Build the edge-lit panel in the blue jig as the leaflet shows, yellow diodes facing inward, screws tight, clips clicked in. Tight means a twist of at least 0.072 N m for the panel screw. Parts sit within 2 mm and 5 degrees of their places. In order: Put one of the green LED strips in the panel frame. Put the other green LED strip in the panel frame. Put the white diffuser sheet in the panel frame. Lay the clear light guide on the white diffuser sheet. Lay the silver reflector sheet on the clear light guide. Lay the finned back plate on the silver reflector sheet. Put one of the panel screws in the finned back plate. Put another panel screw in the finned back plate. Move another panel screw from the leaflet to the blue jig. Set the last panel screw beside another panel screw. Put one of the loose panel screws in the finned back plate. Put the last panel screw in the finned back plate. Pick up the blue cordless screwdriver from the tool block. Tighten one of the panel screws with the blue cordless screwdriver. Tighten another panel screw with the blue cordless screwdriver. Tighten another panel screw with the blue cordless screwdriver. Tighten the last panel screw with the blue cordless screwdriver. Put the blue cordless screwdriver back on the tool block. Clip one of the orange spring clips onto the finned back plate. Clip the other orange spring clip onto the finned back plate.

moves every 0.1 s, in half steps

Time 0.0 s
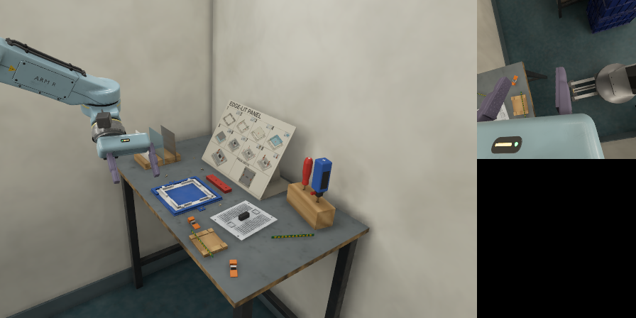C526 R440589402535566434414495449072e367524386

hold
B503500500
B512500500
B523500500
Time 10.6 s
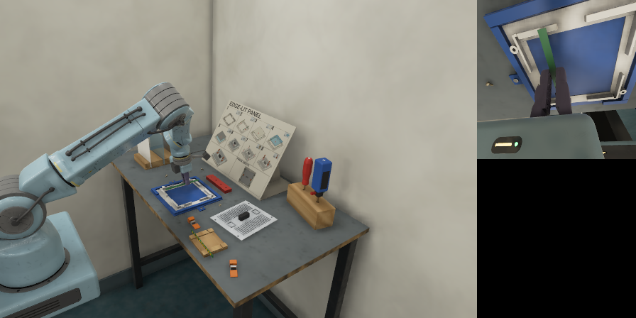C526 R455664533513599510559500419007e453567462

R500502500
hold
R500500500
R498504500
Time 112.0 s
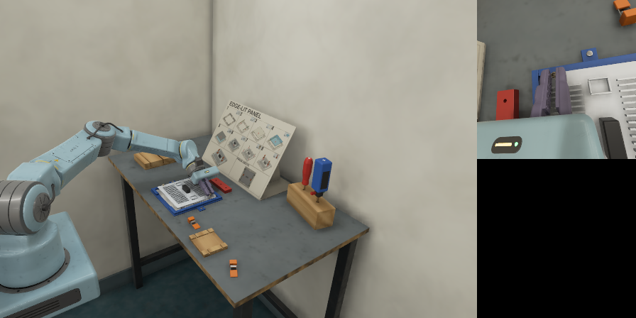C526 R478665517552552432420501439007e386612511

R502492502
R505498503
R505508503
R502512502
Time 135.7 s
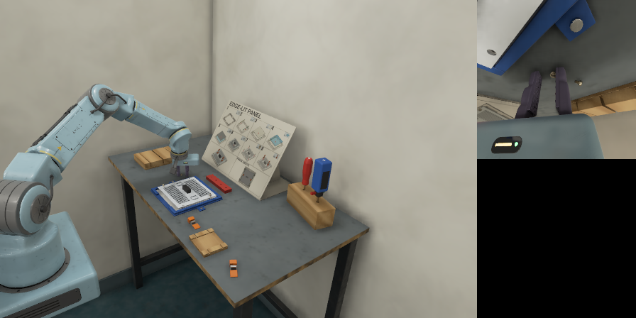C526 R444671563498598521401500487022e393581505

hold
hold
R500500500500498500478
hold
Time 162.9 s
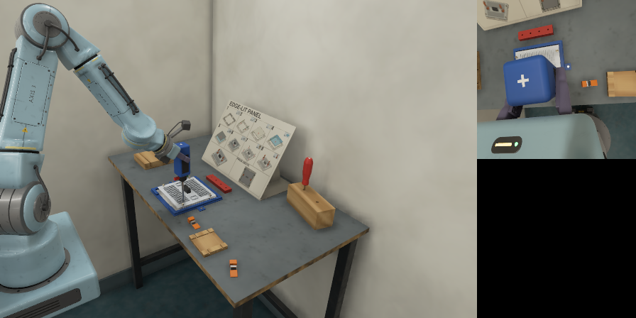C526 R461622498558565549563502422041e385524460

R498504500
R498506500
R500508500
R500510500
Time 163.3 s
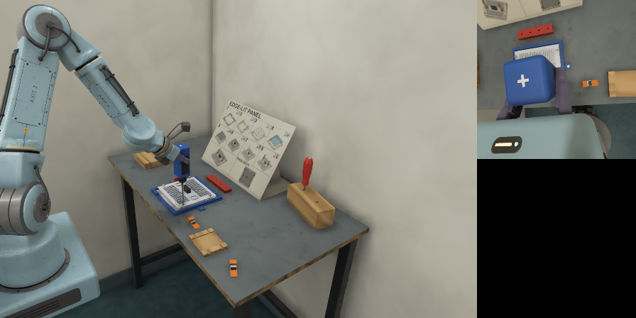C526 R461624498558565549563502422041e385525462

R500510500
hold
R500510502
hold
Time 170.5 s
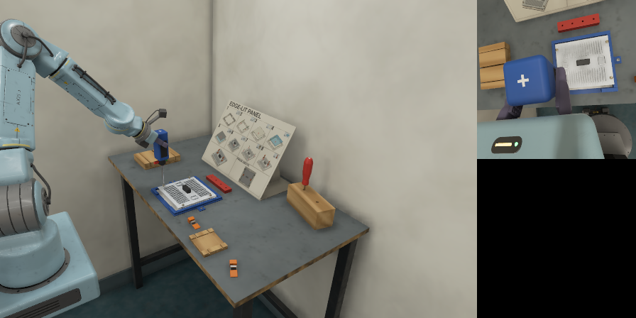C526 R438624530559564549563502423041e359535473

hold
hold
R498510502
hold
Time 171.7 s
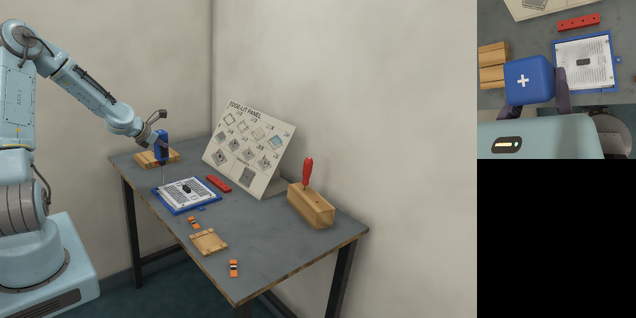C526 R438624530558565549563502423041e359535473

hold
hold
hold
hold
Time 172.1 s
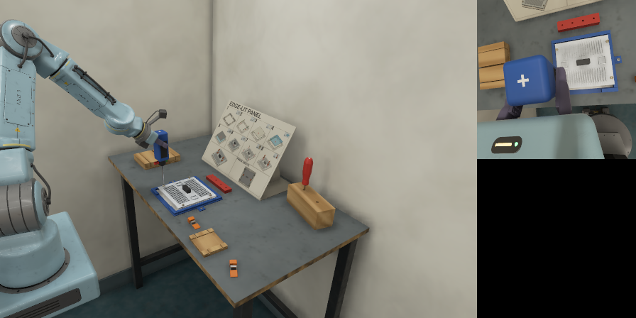C526 R438624530559564549563502422041e359535473

hold
R498510502
hold
hold
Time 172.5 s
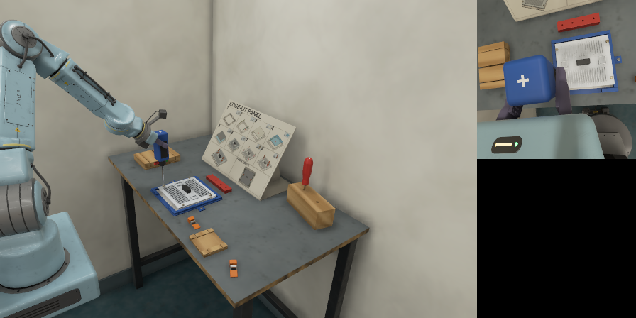C526 R437625530559564549563502422041e359535473

hold
R500510502
hold
hold
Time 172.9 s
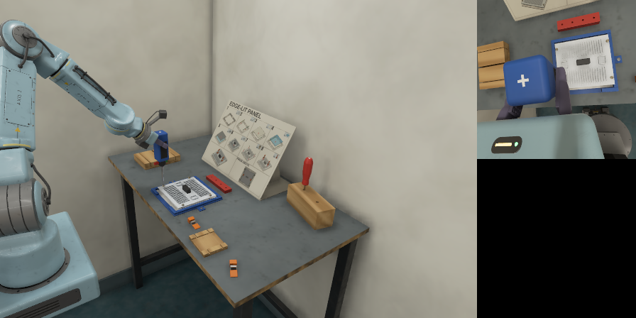C526 R438625530558565549563502423041e359535473

hold
hold
hold
R498510502
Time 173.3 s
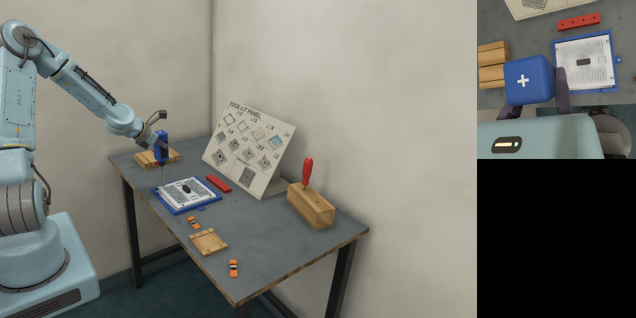C526 R437625530558565549564502423041e359535473

hold
hold
hold
hold
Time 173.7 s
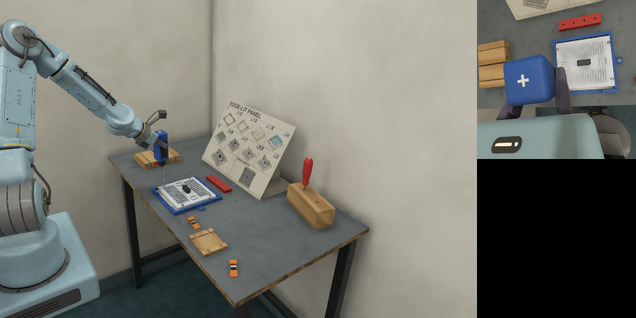C526 R437625530558564550565501424041e359535473

hold
R502506500500504502500
R502504500500502502500
R500500500500498500500
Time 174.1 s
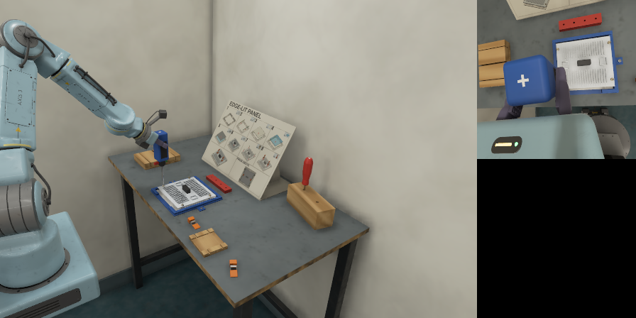C526 R437625530557564550565501424041e360535473

R500496502500496500500e515492493
R505484503
R516472509
R541474528502502500500
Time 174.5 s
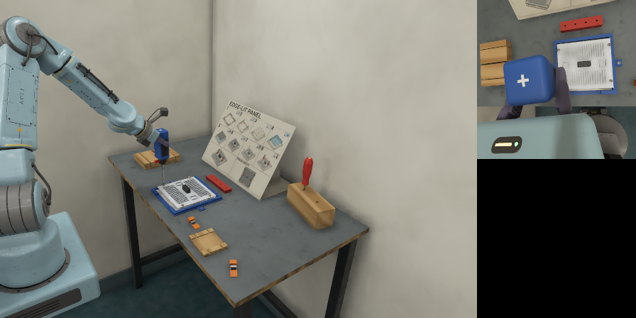C526 R439622531556565551566501425041e363532471

R567490548500504500500
R581496559500504500500
R578496556502504500500
R560502543
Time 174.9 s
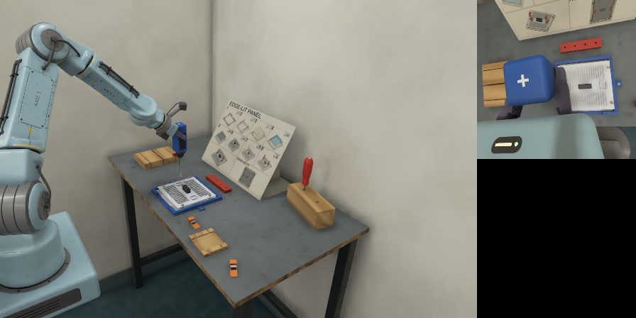C526 R454621543558565549564501423041e376537478

R542510529500502502500
R519508515
hold
hold
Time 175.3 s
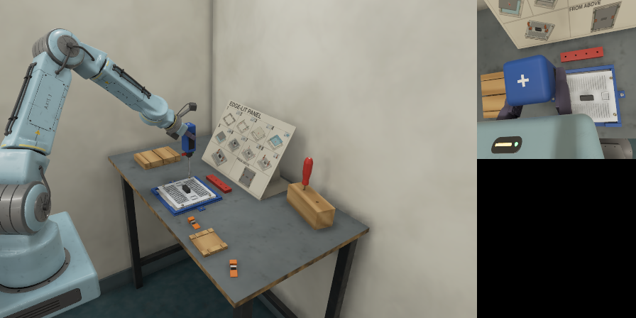C526 R460622547558565549563501422041e382539481

hold
hold
R498502500
R498506502
R500508500
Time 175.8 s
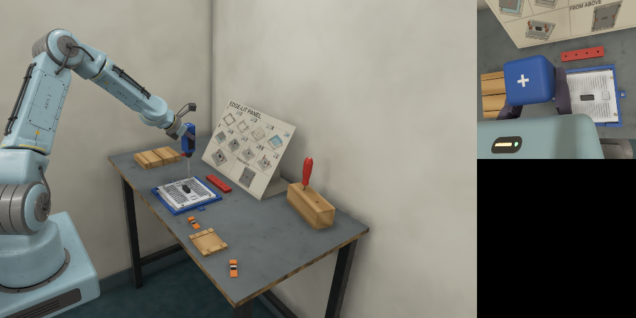C526 R460623547558565549563501423041e381540481

R500508500
R500510498
hold
hold
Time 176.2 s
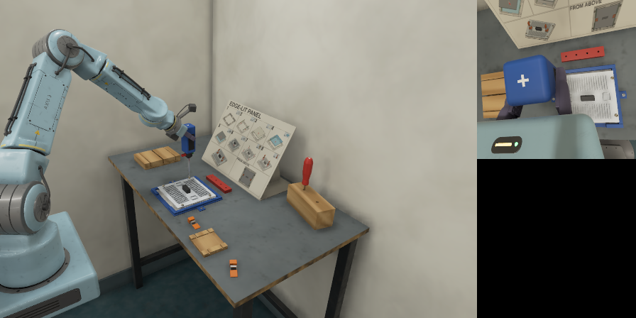C526 R460623547558564549563502423041e381540481

R498512502
R498512500498500500500
hold
hold
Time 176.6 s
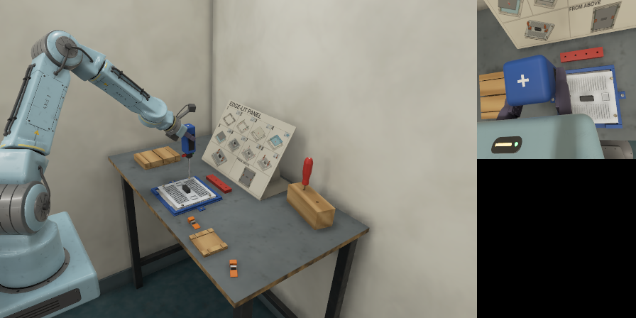C526 R460623547559564549563501423041e381540482

hold
R500510502
hold
hold
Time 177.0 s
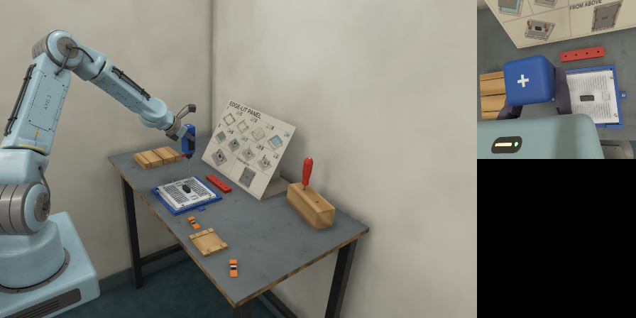C526 R460624547559564549563501423041e381540482

hold
hold
hold
hold
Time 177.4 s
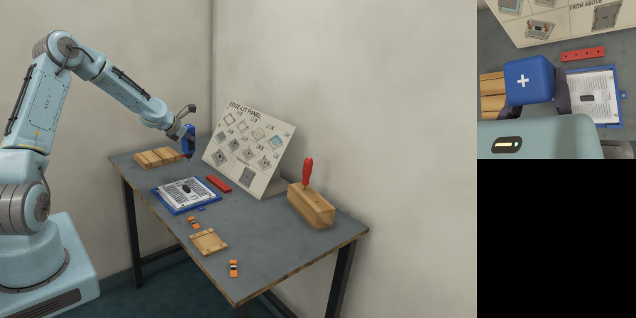C526 R460624547559564549563501423041e381540482

hold
R498510502
hold
hold
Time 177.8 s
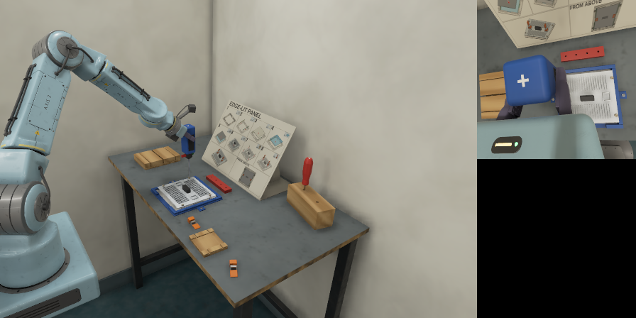C526 R460624547559564549563501423041e381541482

hold
R500510500
hold
hold
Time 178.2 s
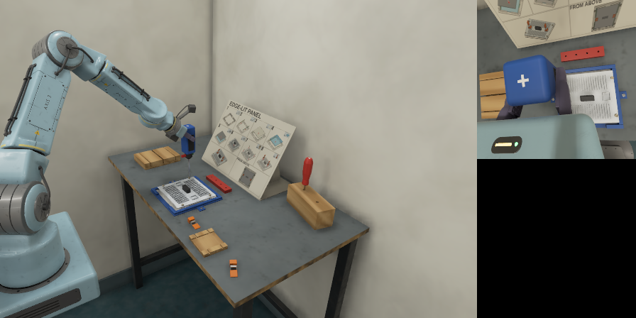C526 R460624547559564549563501423041e381541482

R500510502
hold
hold
hold
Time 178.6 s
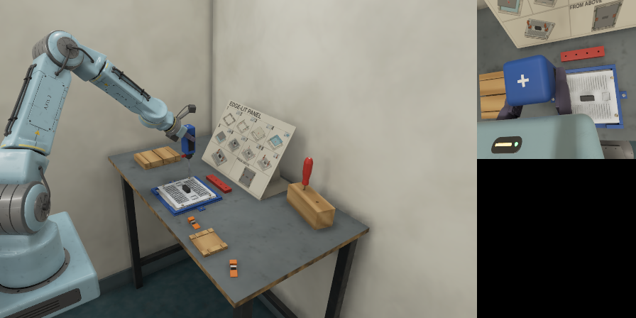C526 R460624547559564549563501423041e381541482

hold
R500510502
hold
hold
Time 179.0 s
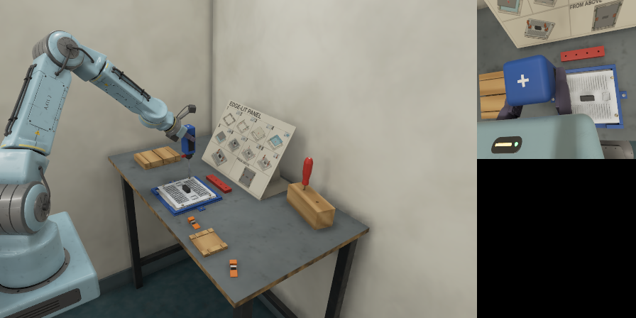C526 R460624547559564549563501423041e381541482

hold
hold
hold
R498510502
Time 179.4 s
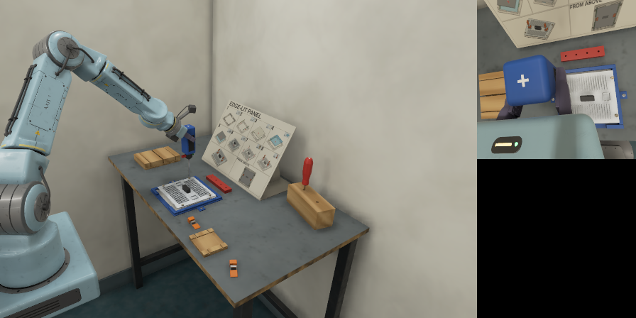C526 R460624547559564549563501423041e381541482

hold
hold
hold
R500510502
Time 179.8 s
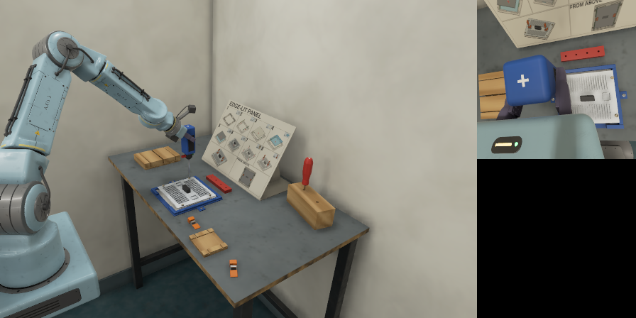C526 R460625547559564549563501423041e381541483

hold
hold
R500510500
hold
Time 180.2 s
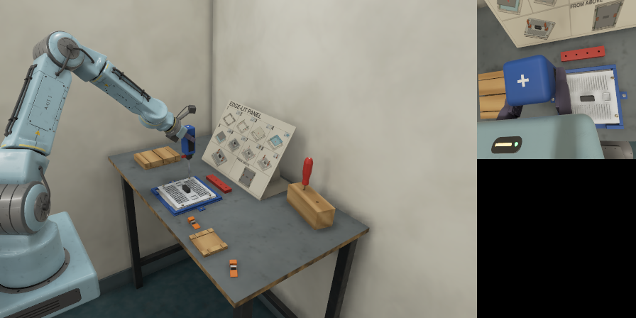C526 R460625547559564549564501423041e381541482

hold
hold
hold
hold
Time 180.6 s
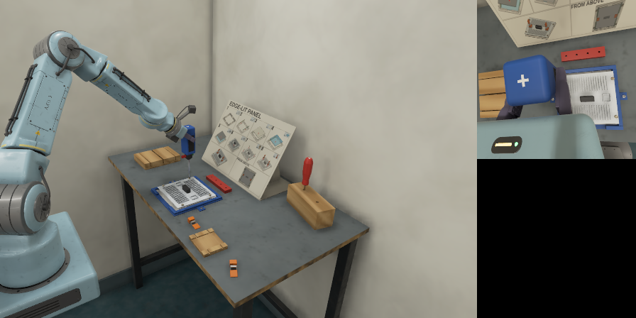C526 R460625547558564550565501424041e382541482

R500506502500502502500
R500502502500502502500
R500500502500498502500
R500496502500496500500
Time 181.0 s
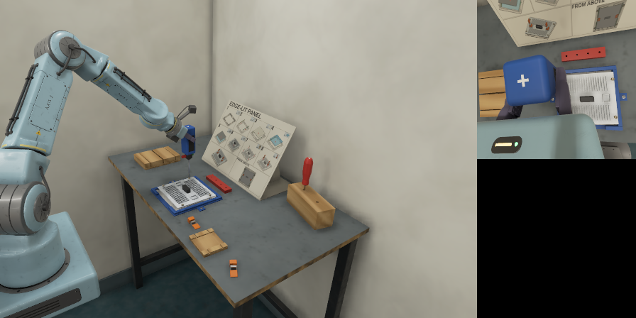C526 R460625547557565551566501425041e383540481

R504484497
R510472486
R531474456502502502500
R549490429
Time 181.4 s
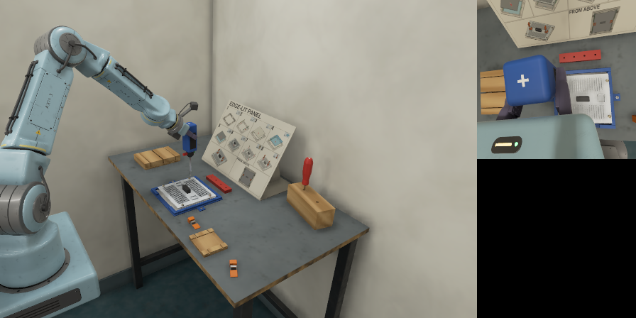C526 R463621543557565551566501425041e386536477

R561496417500504500500e552474461
R561496415500504500500e554476458
R559496417e553478456
R557498419500502500500e552482459
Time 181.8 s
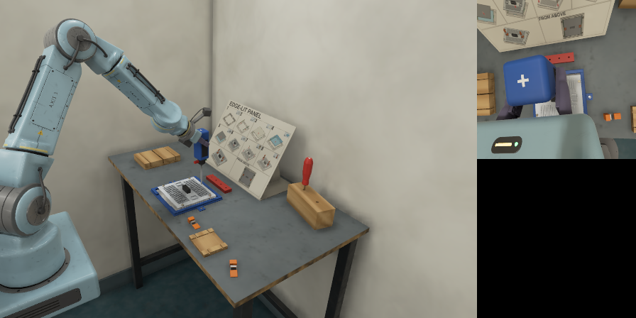C526 R476620525558565550565501424041e397531469

R544504438500504500500e542492471
R531510456
R515510479
hold
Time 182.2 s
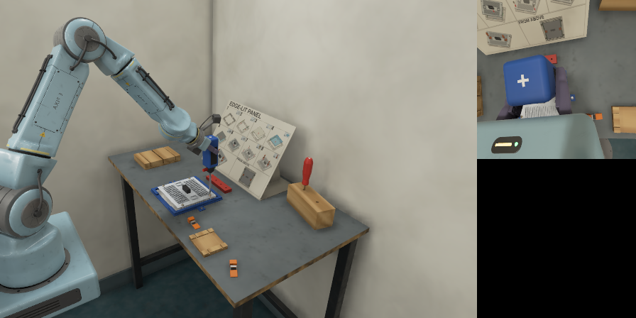C526 R483622515559565549563501423041e404530464

hold
hold
R498500498
R496502499
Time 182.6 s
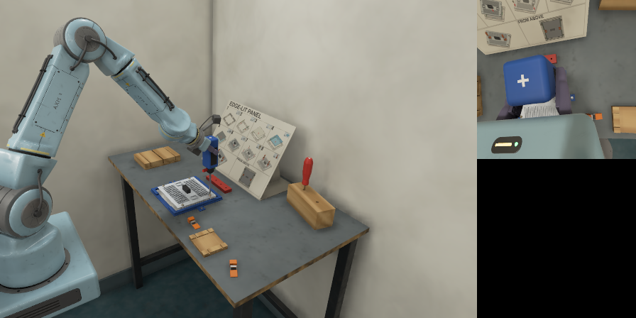C526 R483622515559565549563501423041e404530464

R498506498
R500508500
R500510500
R498512500
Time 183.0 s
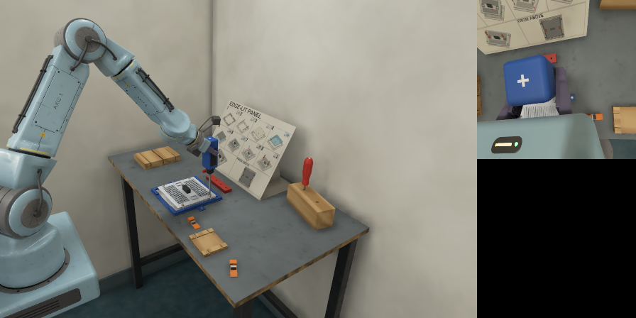C526 R483623515559564549563501423041e404531465

hold
R498514502
hold
hold
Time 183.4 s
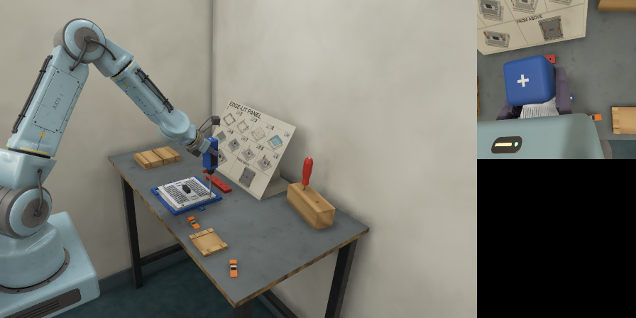C526 R483623515560564549563500422041e403531466

hold
hold
R501512504
hold
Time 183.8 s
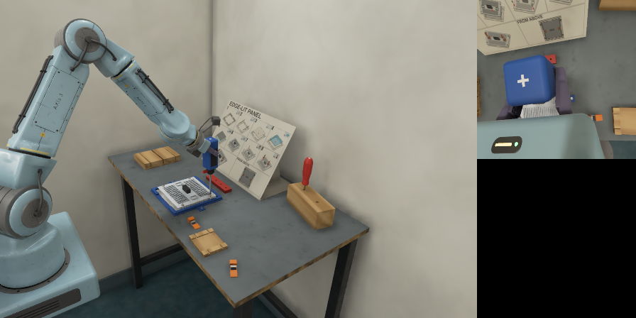C526 R483623515560564549563501422041e404531466

hold
hold
hold
hold
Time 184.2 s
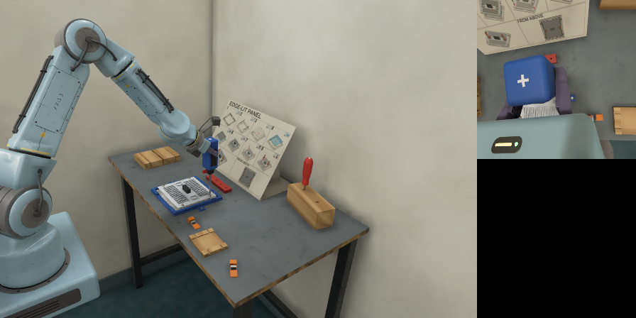C526 R483623515559564549563501423041e404531466

hold
hold
hold
hold
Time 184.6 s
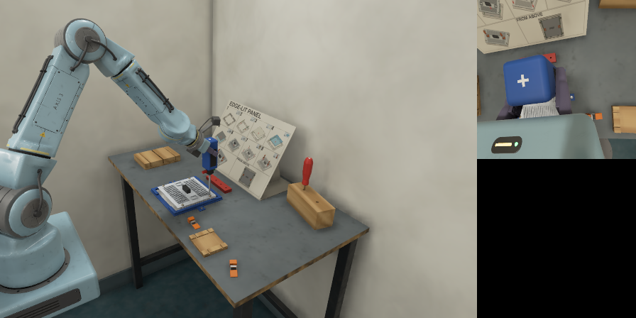C526 R483623515559564549563501423041e404531465

hold
hold
R498510502
hold
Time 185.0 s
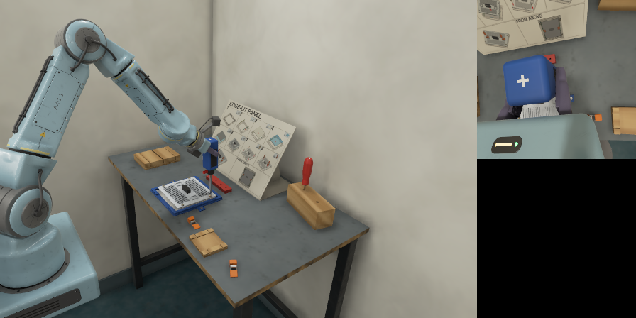C526 R483624515560564548563500422041e403531466

hold
R497502505502498502500
R501494504502496502500
R503492504
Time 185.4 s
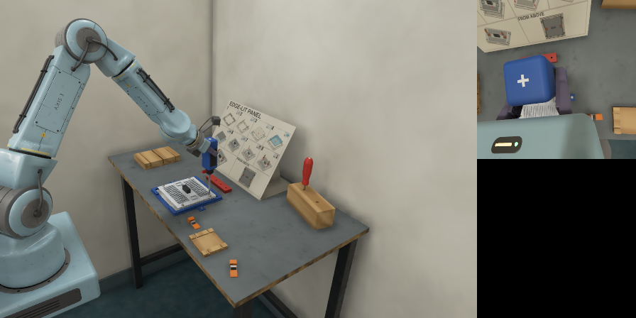C526 R483623515558565550565501424041e404531465

R504494499502504500500
R498498500500504500500
hold
hold
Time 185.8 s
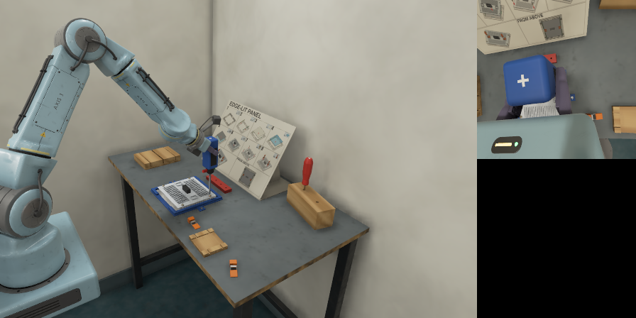C526 R483623515559565549563501422041e404531465

hold
R500500500
R500504498
R500506500
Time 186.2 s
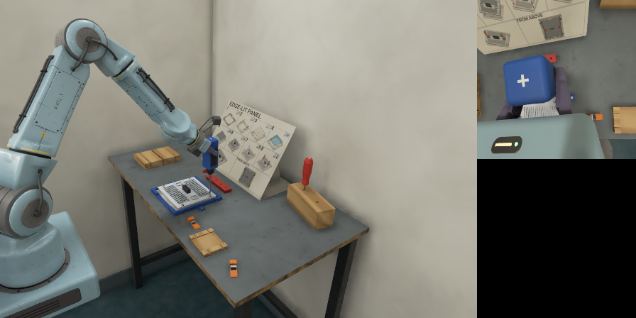C526 R483624515559565549563501423041e404531465

R500508500
R500508500
R500510500
R498508500
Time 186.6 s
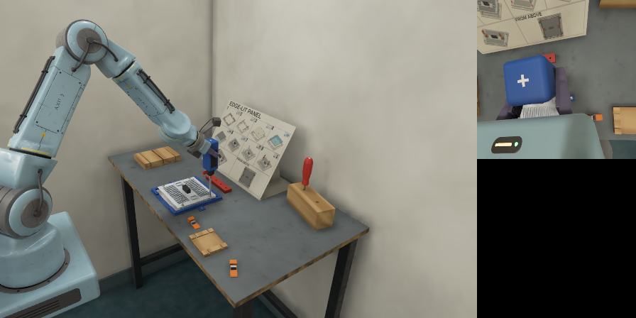C526 R483624515559565549563501422041e404532466

hold
hold
R498510502
hold
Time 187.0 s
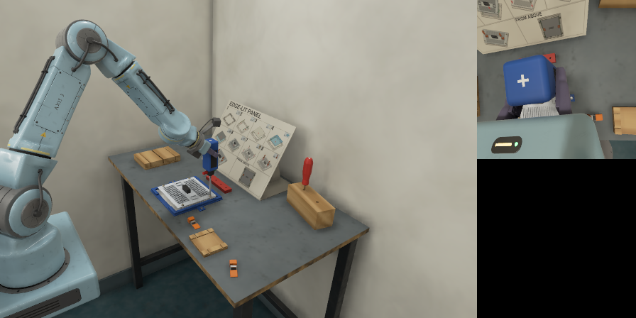C526 R483624515559564549563501422041e404532466

hold
hold
hold
hold
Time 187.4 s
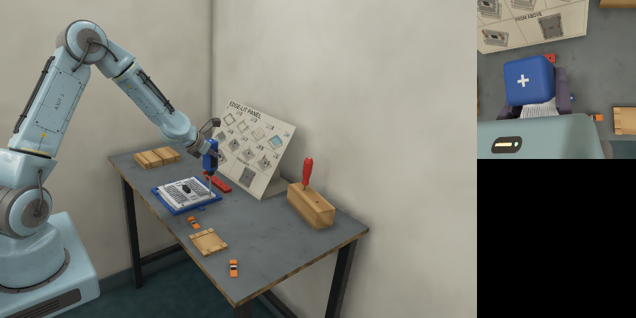C526 R483625515559564549563501422041e404532466

R500510502
hold
hold
R498510502
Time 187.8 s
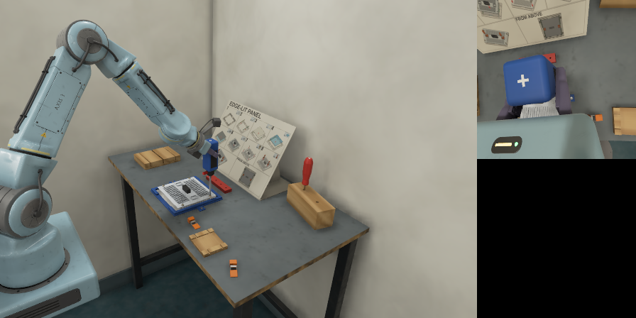C526 R483625515559564549564501423041e405532466

hold
hold
hold
hold
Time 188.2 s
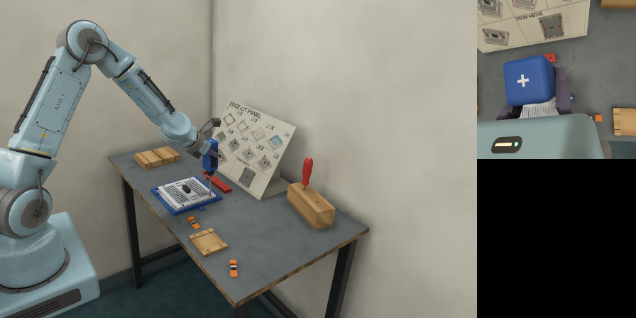C526 R483625515558564550564501423041e405532466

hold
R500504502500502502500
R500498502
R500492502500502502500
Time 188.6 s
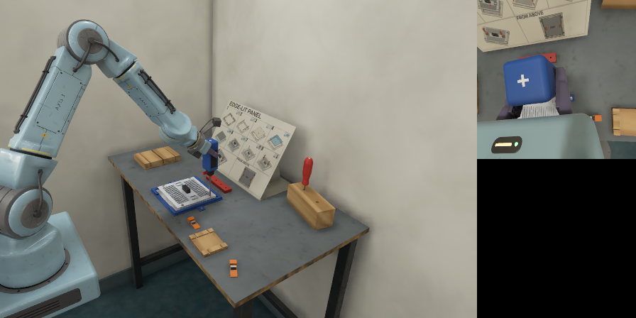C526 R483625515558565550565501424041e405532465

R500486502502500500500
R500486500502502500500
R500490498502506500500
hold
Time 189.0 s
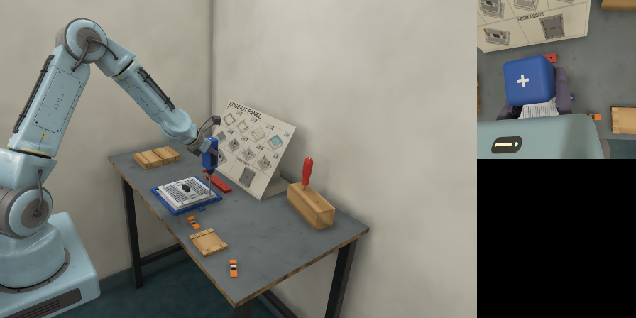C526 R483623516558565549565500424041e404531465

hold
hold
R502498500
R502500502
R502502502
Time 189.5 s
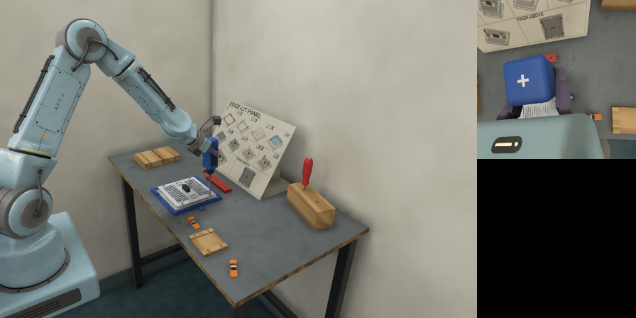C526 R483623515558565549564501424041e405531465

R500506502
R500510502
R500510502
hold
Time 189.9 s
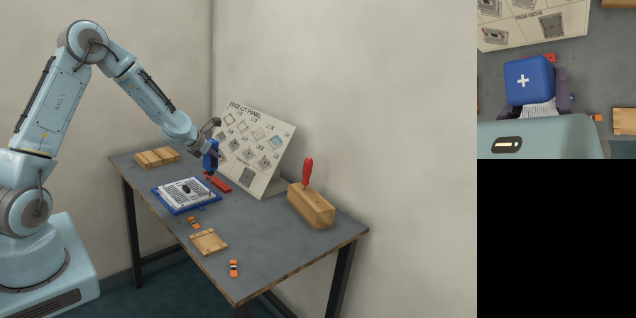C526 R483625515558565549564500423041e405532466

hold
R500508502
R500510502
hold
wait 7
